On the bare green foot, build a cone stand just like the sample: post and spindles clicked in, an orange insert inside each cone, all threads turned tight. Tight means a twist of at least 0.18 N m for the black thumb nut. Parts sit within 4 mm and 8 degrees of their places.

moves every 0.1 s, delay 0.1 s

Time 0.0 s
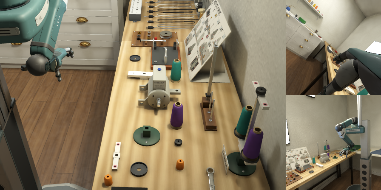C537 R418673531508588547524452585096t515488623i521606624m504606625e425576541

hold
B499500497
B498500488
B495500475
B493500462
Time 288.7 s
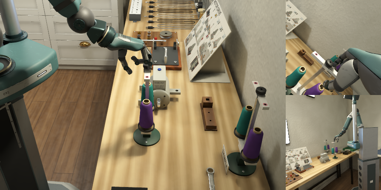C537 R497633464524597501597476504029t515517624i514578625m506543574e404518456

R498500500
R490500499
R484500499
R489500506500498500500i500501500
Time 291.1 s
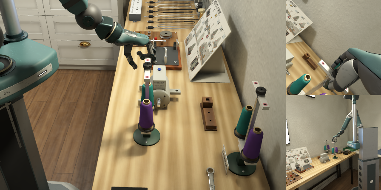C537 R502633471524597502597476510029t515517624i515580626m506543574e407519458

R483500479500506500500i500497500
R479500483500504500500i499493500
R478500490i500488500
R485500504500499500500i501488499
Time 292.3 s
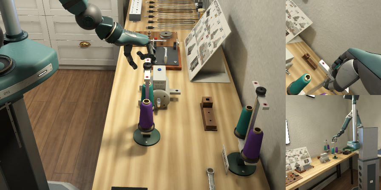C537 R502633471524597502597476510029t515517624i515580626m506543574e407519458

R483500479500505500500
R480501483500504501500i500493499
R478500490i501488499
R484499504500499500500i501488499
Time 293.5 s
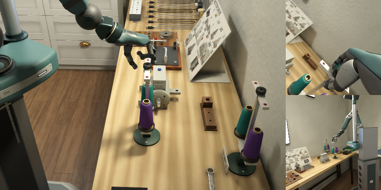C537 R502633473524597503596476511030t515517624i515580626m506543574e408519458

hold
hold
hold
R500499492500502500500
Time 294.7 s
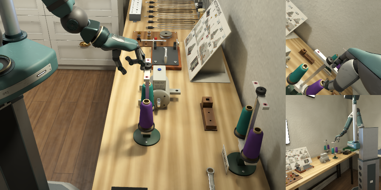C537 R493633465525597501597475505026t515517624i515574625m506543574e401518457

R517500521500495500500i500504501
R522500518500496500500i500510502
R525501511i500516502
R522501501499499501500i499519502
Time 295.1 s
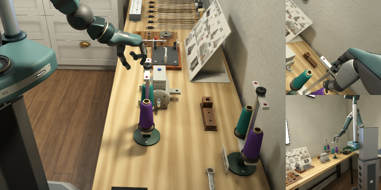C537 R499632473524597503596476511023t515517624i516568625m506543574e407519458

R514500493496498501500t500501500i499503500
R506498493492495502500t501505500i500491500
R503498497489491503500t501504500i500496500
R503499499487488504500t500501500i500499500
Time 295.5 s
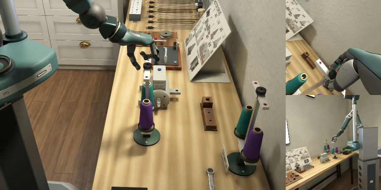C537 R504632471522598496596479518024t515520624i515574626m506543574e409520458

R501499499487488504500t500505499i500497499
R500499499487487504500t500499500i500499500
R500499500488487504500t500503500i500496500
R501499500488487504500t501506499i501493499m500500497
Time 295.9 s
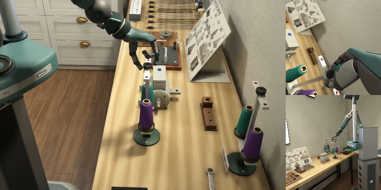C537 R505632470519596481592490539021t515522624i515573625m506543574e409520458

R501499499489488504500t500499500i500499500m500500501
R500499499493492503500i500502500m500500501
R500499500
hold
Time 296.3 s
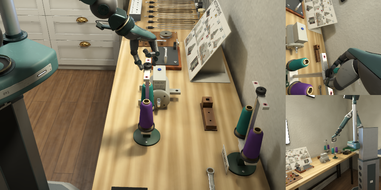C537 R505632469518594471585501552020t515522624i516571625m507543574e410520459

hold
hold
Rt500505500i500496500
hold
hold
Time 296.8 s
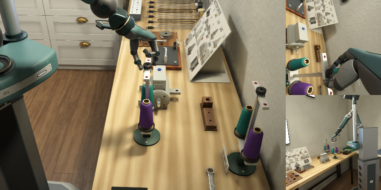C537 R505632469517594471585500552017t515525624i516569625m507543574e410520459

Rt500503500i500496500
Rt500498500
Ri500496500
Ri500496500
Ri499500500
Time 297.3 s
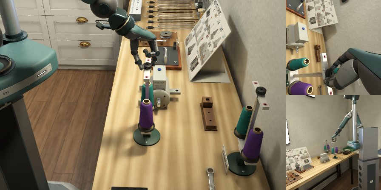C537 R505632469518594471585500552016t515524624i515565625m507543574e410520459

Rt501510498i501491497m500500499
Rt502521495i503482494m500500497
Rt502523493i504479492
R499500500m500500497
Rt501523493i503477491m500500497
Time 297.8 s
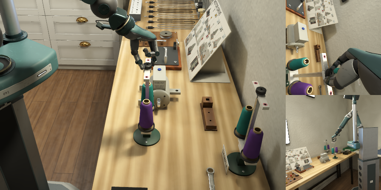C537 R505632469518594471585500552011t516528624i517564625m507543571e410520459

R500500500503504501500t502524492i503475490m500500497
R501500500506508503500m500500497
R501500499507509504500m500500497
R500500500507509504500t505525491m500500497
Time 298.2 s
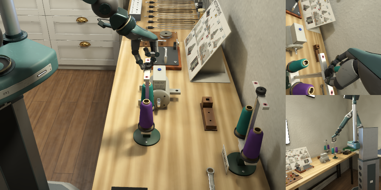C537 R505632469511597477591500542010t512527624i525561625m507543567e410520458

R499500500507510503500
R499500499507510503500t509526491i495477490m500500497
R499500499507510503500
R499500500506509503500t512526491i493477489m500501498
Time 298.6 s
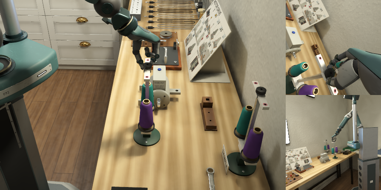C537 R505632468505599485595499530008t511528623i531559624m507543564e411520458

R498500502504506502500t513526491i490477489
hold
Rt513526490i501477490m500501499
Rt510526490i504478491
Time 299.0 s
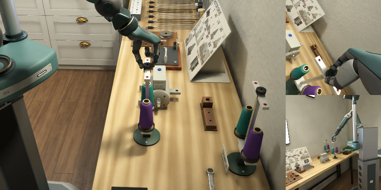C537 R505632469503599488597500525012t518527624i515563625m507545563e411520458

hold
R500499499502504500500
R500499498505508501500t505525491i504477491
R500499498506509501500
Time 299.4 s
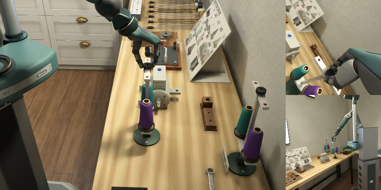C537 R505632469502600492598500520012t519528624i515563625m507545562e411520458

R500499498506509501500
R500499498506510500500
R500499498506509500500
R500499498504506500500
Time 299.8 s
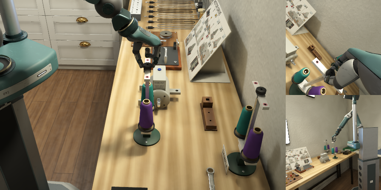C537 R505632469500600500600500508012t517528624i515563625m507545562e411520458

hold
hold
R500499498503504500500
R500499498505508500500
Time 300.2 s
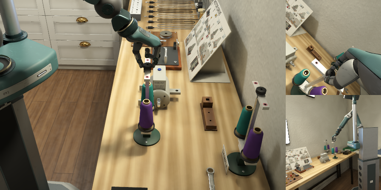C537 R505632469500600503600500504012t517528624i515563625m507545562e411520458

R500499497506509500500
R500500497506510500500
R499500496507510499500t500522492i504477491
R499499496506509499500
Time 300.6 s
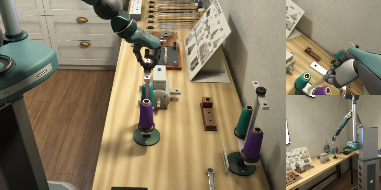C537 R505632469501599512600500491009t522530624i515563625m507545562e411520457

hold
R499500497501502500500
Rt500522492i504476490
hold
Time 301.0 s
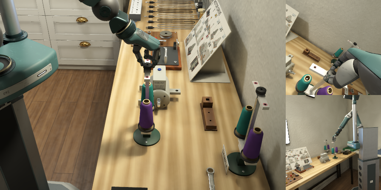C537 R505632470502599515599500486010t520530624i515563625m507545562e411520457

hold
R500500498
R500500499t499517494i503482493
R500500500t500506498i501494498
R500500499500500500500t501499500i500501500
Rt501497500i500503500
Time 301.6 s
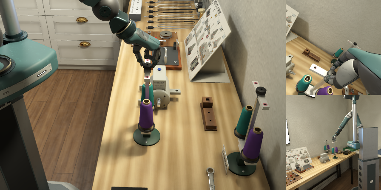C537 R505632470502599516599500486011t519528624i515563625m507545562e411520457

Rt501496500i500505500
Rt498494500i500508500m500499505
Rt497495501m500498507
Rt497497501i500504501m500499508
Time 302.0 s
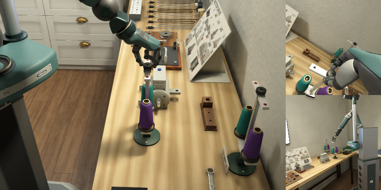C537 R505632469502599516599500486019t519523624i515570625m507544565e411520457

R500500500499499500500t497499500m500500506
R500500500495494500500t498500500m500500505
R500500501491488499500
R499499502489485498500
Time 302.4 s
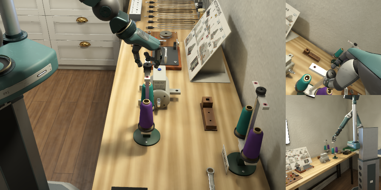C537 R505632469502599511600499492022t515521624i515573626m507543573e411520457

R499499502489485498500
R499500501489485498500
R499500501489485498500
R499500502489485498500
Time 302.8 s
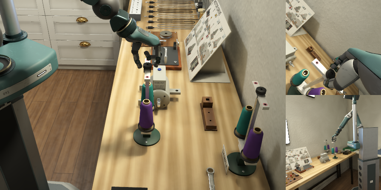C537 R505632469505600493598496518022t515521624i515573626m507543574e411520458

R499500502489485498500
R499500501489485497500
R499500501489485497500
R499500501489485498500
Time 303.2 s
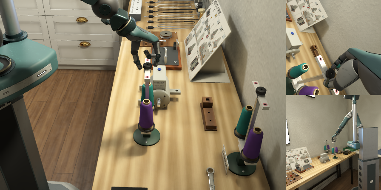C537 R505632469511597480593497537022t515521624i515573626m507543574e410520458

R499500501489486498500
R499500501493491498500
hold
hold
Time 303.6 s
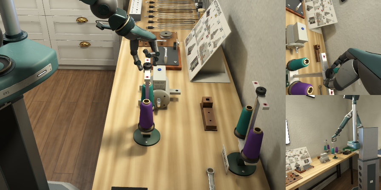C537 R505632469518594471585500552022t515521624i515573626m507543574e410520459

R500500500
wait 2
Rt500505500i500494500
hold
Rt500505500i500493500
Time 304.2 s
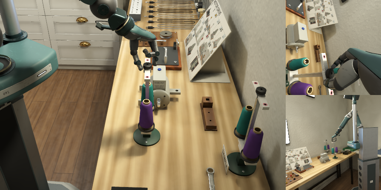C537 R505632469518594471585500552018t515523624i515570626m507543574e410520459

Rt500504500i500493500
Rt500499500i500493500
Rt500504499i501494498
Rt501515496i502485495m500500498
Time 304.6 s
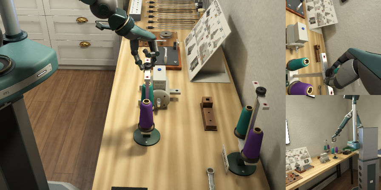C537 R505632469518594471585500552013t515526624i515564626m507543574e410520459

Rt502525492i504477490m500500497
R499499500501501501500t503528490i505474489m500500497
R500499499503505502500i505473489m500500497
R500499498506509503500i505474489m500500497
R500499498508511504500m500500497
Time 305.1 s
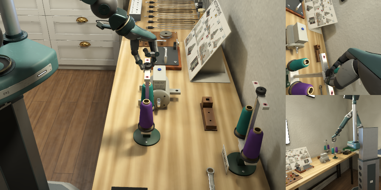C537 R505632469515595473588500548011t514527624i515563625m507544570e410520459

R501499498509512504500m500500497
R501499498509512503500
R500499497508512503500m500500497
R500499497508512503500
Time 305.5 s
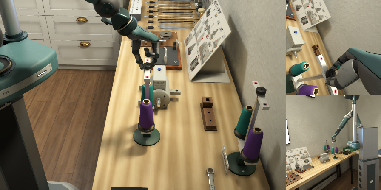C537 R505632469505599485595500531011t511527624i516563625m507544566e411520458

R500499496509513502500t509527490m500500497
R500499496509513501500
R500499497508512501500t511527491m500501498
R499499498505507501500
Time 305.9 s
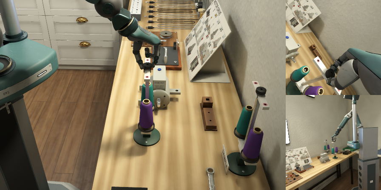C537 R505632469501600496599499515010t510528624i516563625m507544563e411520458

R499499499
Rt512527491i504475490
hold
R499499500500501500500t513527491
R499499500503504501500
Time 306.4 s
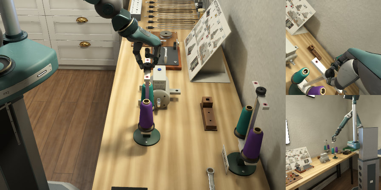C537 R505632469501600499599500510011t510528624i517563625m507545563e411520458

R499499499505507501500
R499500499506509500500t514527490
R499500499506509500500
R499499499506509500500
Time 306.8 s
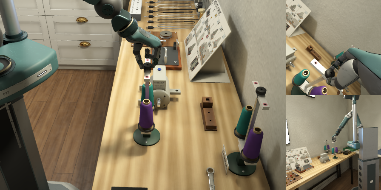C537 R505632469500600507600500499011t513528624i517563625m507545563e411520457

R499500498506509500500
hold
hold
hold
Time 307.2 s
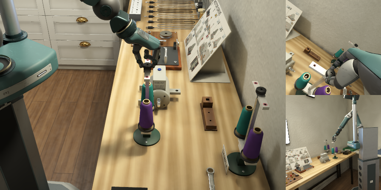C537 R505632469501599512600500491011t514528624i517564626m507545563e411520457

R499500498504505499500
R499500498507510499500t511527490
R499500497508511499500
R499500497508511498500
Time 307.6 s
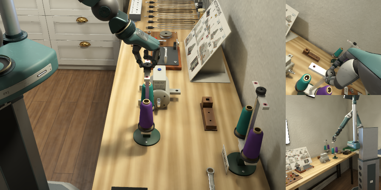C537 R505632469503598518598500482011t514528624i517564626m507545563e410520457

hold
R499500498502503500500
hold
Rt512527490
